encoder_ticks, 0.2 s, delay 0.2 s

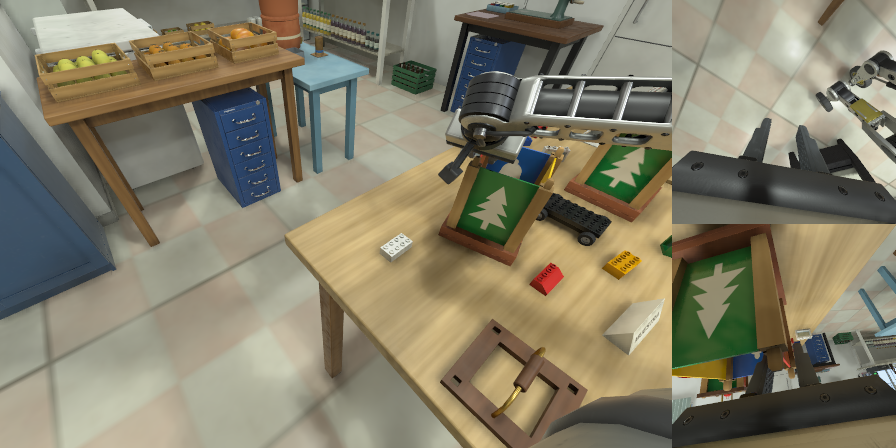R joints 96 71 -105 108 -136 85 -82, 488 -461 953, 40 -58 -71, 82 57 0, 26. L joints 108 77 -96 114 -82 98 -14, 370 351 1002, 0 0 -100, -78 -63 0, 36. Torso joints 387. Base. Head -20 45. Camera 117 -28 1263, 66 -24 -71, -34 -94 0
3145,2852,851,3279,503,3017,1118,26,3274,2929,956,3349,1118,3168,1893,36,387,0,0,2048,1820,2559

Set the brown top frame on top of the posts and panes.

3199,2860,904,3317,621,3097,1075,26,3274,2930,956,3349,1118,3167,1892,36,387,0,0,2048,1821,2559
